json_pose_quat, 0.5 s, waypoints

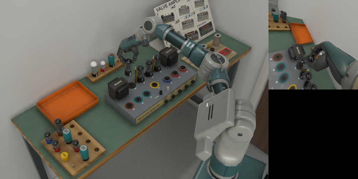R 629 -490 231, 0 2 -100, 93 38 1, 27, tips 15 24 124, 24 66 125, 5 65 125, -10 42 56, -22 42 51. Base. Camera 33 492 1175, 35 -62 -70, -87 -50 0
{"arm": {"position": [0.629, -0.490, 0.231], "rotation": [0.003, -0.558, -0.830, -0.007], "gripper": 0.027, "thumb": [0.015, 0.024, 0.124], "index": [0.024, 0.066, 0.125], "middle": [0.005, 0.065, 0.125], "ring": [-0.010, 0.042, 0.056], "little": [-0.022, 0.042, 0.051]}, "base": [0.000, 0.000, 0.000]}

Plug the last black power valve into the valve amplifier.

{"arm": {"position": [0.623, -0.505, 0.164], "rotation": [0.000, -0.529, -0.849, -0.006], "gripper": 0.012, "thumb": [0.018, 0.059, 0.111], "index": [0.021, 0.049, 0.119], "middle": [0.005, 0.050, 0.119]}}
